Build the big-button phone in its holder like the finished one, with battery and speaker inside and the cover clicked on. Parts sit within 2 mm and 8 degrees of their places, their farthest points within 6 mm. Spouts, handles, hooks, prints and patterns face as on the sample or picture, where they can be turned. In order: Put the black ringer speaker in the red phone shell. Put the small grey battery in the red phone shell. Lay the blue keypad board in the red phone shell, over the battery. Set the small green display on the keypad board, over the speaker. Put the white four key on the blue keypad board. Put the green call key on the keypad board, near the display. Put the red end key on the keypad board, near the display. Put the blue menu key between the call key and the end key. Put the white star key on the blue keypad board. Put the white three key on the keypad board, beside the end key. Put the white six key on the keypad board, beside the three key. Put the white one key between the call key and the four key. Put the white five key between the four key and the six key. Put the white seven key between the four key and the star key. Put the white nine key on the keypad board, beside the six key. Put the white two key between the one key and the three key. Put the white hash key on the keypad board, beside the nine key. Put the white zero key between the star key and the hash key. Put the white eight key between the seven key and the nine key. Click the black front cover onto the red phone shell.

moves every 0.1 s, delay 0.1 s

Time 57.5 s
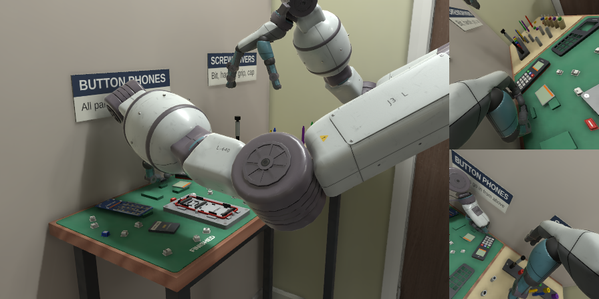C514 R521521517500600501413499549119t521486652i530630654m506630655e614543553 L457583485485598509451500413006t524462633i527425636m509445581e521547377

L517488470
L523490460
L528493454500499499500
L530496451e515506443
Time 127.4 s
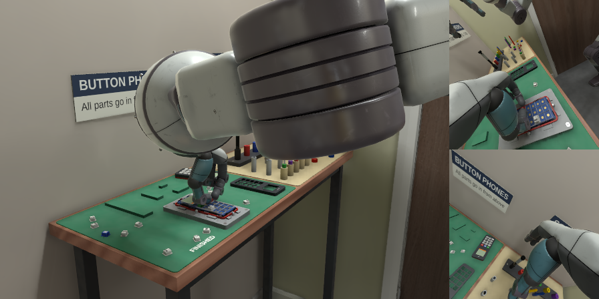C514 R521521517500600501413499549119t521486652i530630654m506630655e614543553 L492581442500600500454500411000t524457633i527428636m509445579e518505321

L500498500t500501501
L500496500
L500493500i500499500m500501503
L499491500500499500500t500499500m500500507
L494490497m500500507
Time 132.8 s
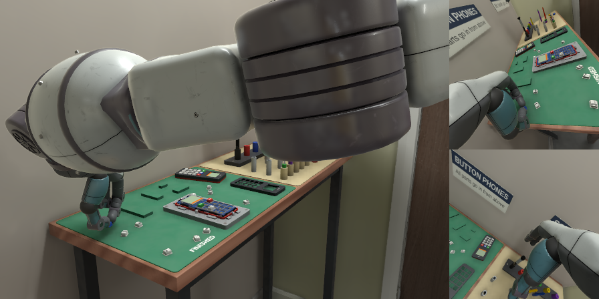C514 R521521517500600501413499549119t521486652i530630654m506630655e614543553 L444581413500600499488499401000t524454633i527430636m509445579e519504319

L535489518500474500500e516481469
L535491518501473500500
L533495518501474500500
L531496517501475500500
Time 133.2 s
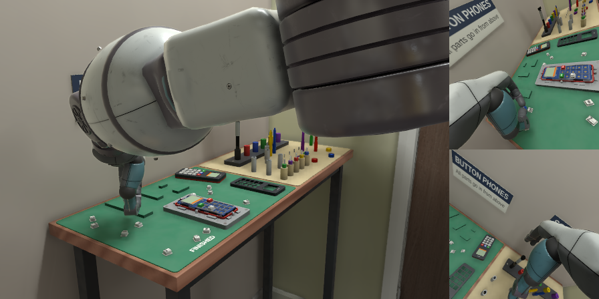C514 R521521517500600501413499549119t521486652i530630654m506630655e614543553 L457577420500600499523499403000t524454633i527430636m509445579e525498309

L531498517501476500500
L531499517501476500500e506503493
L532499518500475500500e504513497
L533500518500473500500e503522500
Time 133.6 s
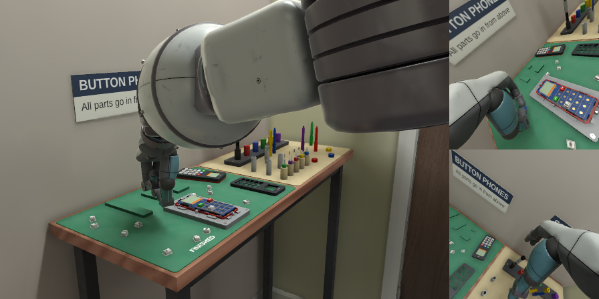C514 R521521517500600501413499549119t521486652i530630654m506630655e614543553 L469576427500600499554499416000t524454633i527430636m509445579e528496304

L534502519500472500500e500528506
L532503518500473500500
L530504517500475500500
L522505513500481501500
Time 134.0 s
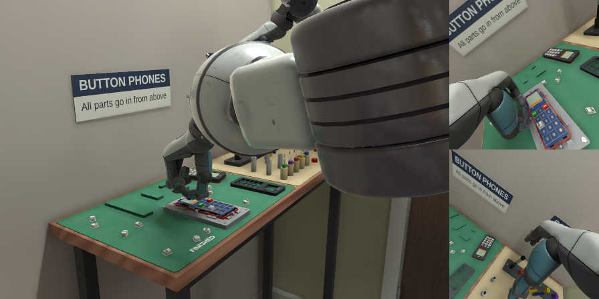C514 R521521517500600501413499549119t521486652i530630654m506630655e614543553 L483576434501600500581499442000t524454633i527430636m509445579e528505306

L515506509500488500500
L506505504
L502502502499498500500
L500501500
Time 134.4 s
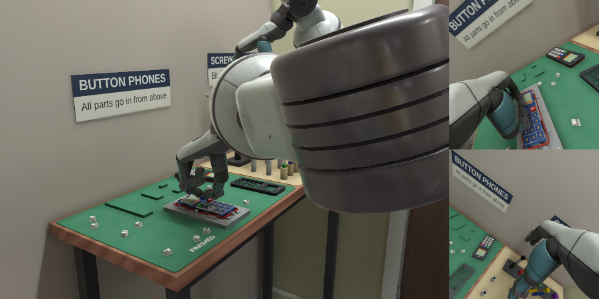C514 R521521517500600501413499549119t521486652i530630654m506630655e614543553 L488578437500600500589500454000t524454633i527430636m509445579e526510311

hold
hold
L502502500500501500500
L503504501
L503506502
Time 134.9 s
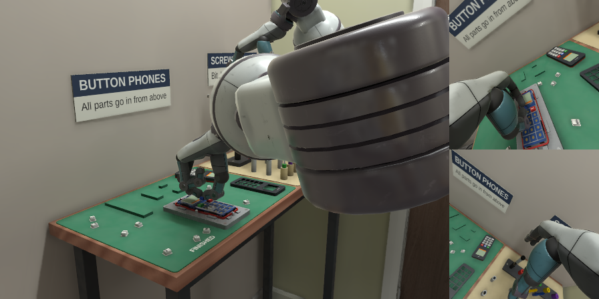C514 R521521517500600501413499549119t521486652i530630654m506630655e614543553 L488578437500600500589500454000t524454633i527430636m509445579e525510311

L502506502
L501505500
L500503500
hold
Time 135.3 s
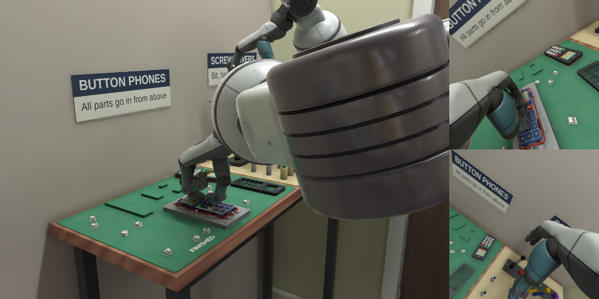C514 R521521517500600501413499549119t521486652i530630654m506630655e614543553 L489581438500600500589500454000t524454633i527430636m509445579e525511312

L500501500t501496499i501504498m500500499
Lt500499499i500501499m500500499
Lt500501500i500499500m500500501
Lm500500501
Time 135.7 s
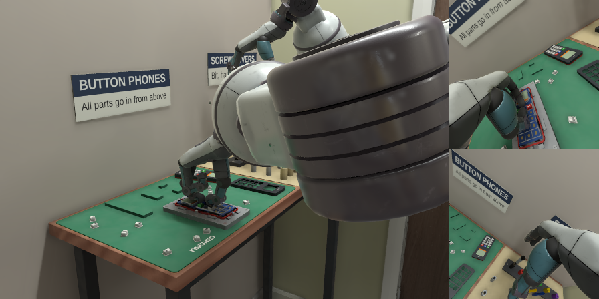C514 R521521517500600501413499549119t521486652i530630654m506630655e614543553 L489581438500600500589500454000t524454633i527430636m509445579e525512312

Lt500501500i500499500
Li500499500m500501505
Lm500501507
hold
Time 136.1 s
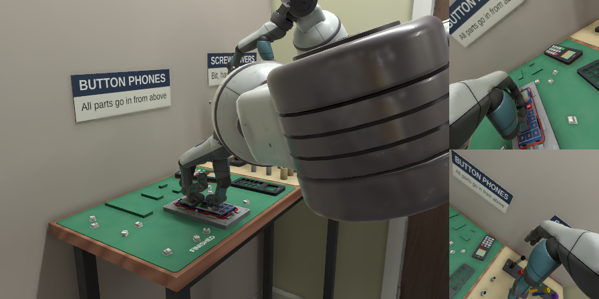C514 R521521517500600501413499549119t521486652i530630654m506630655e614543553 L489581438500600500589500454000t524455633i527429636m509445581e525512312

hold
hold
Lm500500503
Lm500500505
hold
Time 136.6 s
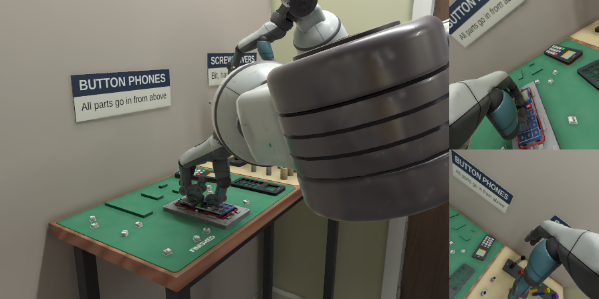C514 R521521517500600501413499549119t521486652i530630654m506630655e614543553 L489581438500600500589500454000t524455633i527428636m509446587e525512312

Lm499500503
hold
Lm500500501
L500498500
L500496500m500500501
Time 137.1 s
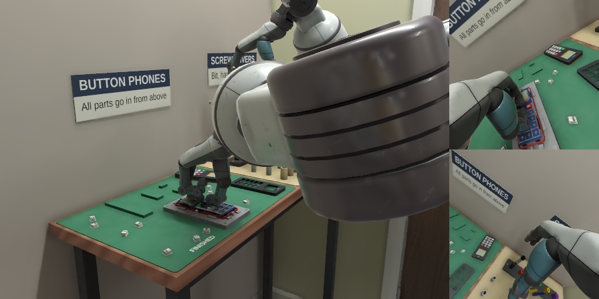C514 R521521517500600501413499549119t521486652i530630654m506630655e614543553 L489581438500600500589500454000t524455633i527428636m509446592e525512312

L500494500
L500492500i500499500
L499492504t501502500i500498500
L497493509
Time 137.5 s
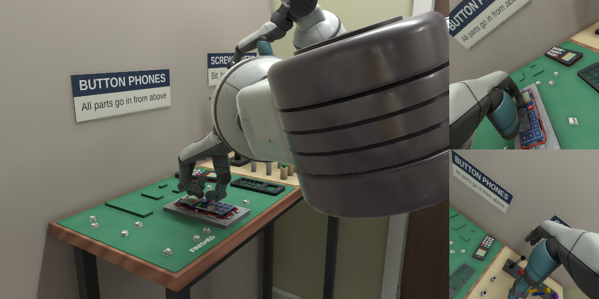C514 R521521517500600501413499549119t521486652i530630654m506630655e614543553 L489578438500600500589500454000t524455633i527428636m508446593e525511311

L493497520500499500500t500502500
L488499530500498500500e484507530
L486503536e482508536
L486504535500499500500
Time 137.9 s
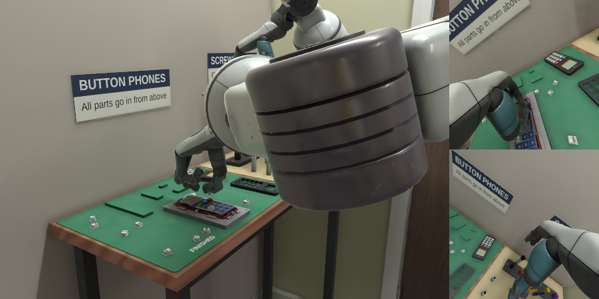C514 R521521517500600501413499549119t521486652i530630654m506630655e614543553 L486577447500600500590500456001t524458633i527426636m508446593e522513318

L490506527500499500500
L494506517
L497505508
hold
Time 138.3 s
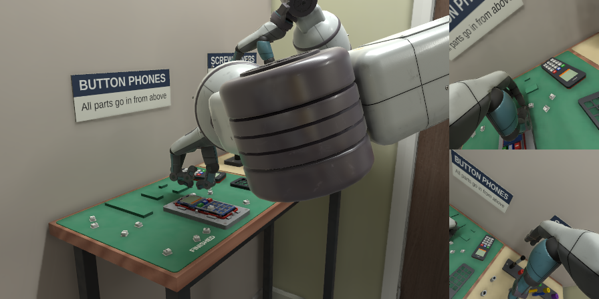C514 R521521517500600501413499549119t521486652i530630654m506630655e614543553 L482580456500600499590499457001t524458633i527426636m508446593e517516330

hold
hold
hold
L499503505
L497507509
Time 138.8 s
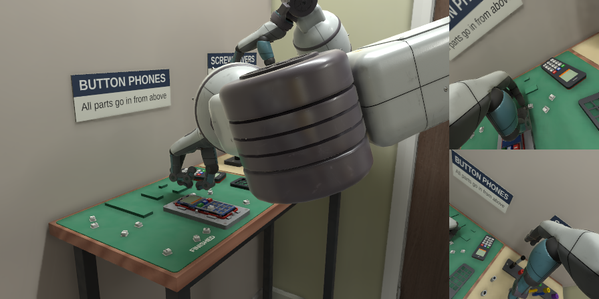C514 R521521517500600501413499549119t521486652i530630654m506630655e614543553 L482580457500600500590500456001t524458633i527426636m508446593e517516330

L497510510
L497511507
L498509505
L499507503
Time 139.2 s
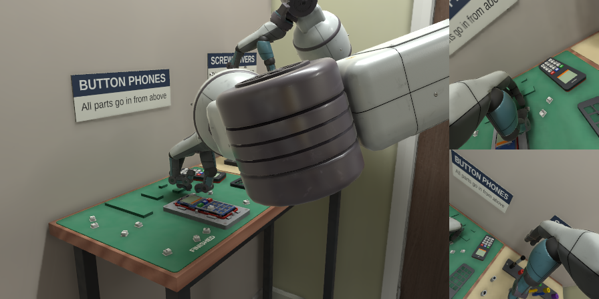C514 R521521517500600501413499549119t521486652i530630654m506630655e614543553 L480583460500600500590500456001t524458633i527426636m508446593e516519334

L499505501
L500504500
hold
hold
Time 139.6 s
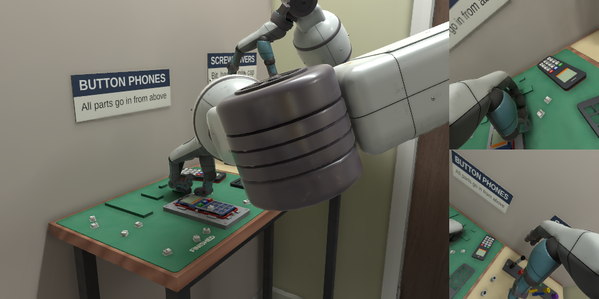C514 R521521517500600501413499549119t521486652i530630654m506630655e614543553 L480586461500600500590500456001t524458633i527426636m508446593e516520335

Lt500498500i500502500
Lt500494500i500505500
Li500505500
Lt500496500i500505500
Lt500500499i500502498
